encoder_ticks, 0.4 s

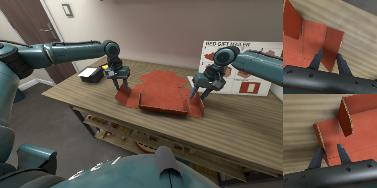R joints 94 41 -90 90 97 -88 47, 509 -185 68, 1 10 -99, -3 99 10, 42. L joints 104 45 -103 93 103 -82 47, 498 212 68, 0 -10 -100, -2 100 -10, 42. Torso joints 265. Base. Head 12 42. Camera 111 18 399, 73 16 -67, 21 -98 0
3120,2519,1027,3072,3150,1043,2582,42,3226,2564,880,3109,3219,1110,2587,42,265,0,0,2048,2186,2526

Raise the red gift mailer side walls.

3064,2501,1012,3072,3112,1102,2594,42,3177,2543,851,3110,3189,1183,2604,42,265,0,0,2048,2185,2525
